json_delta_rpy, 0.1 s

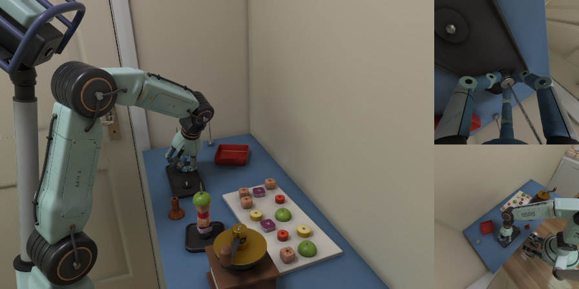R 378 226 33, -9 44 -89, -17 88 45, 22, tips 0 -19 146, 16 10 147, -16 10 146. Base. Camera -15 -738 605, 43 79 -44, 86 -51 -5

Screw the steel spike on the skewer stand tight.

{"arm": {"position": {"x": -0.1, "y": 0.3, "z": -0.1}, "rotation": {"roll": -0.1, "pitch": -0.2, "yaw": -10.1}, "grip": 0.05}}
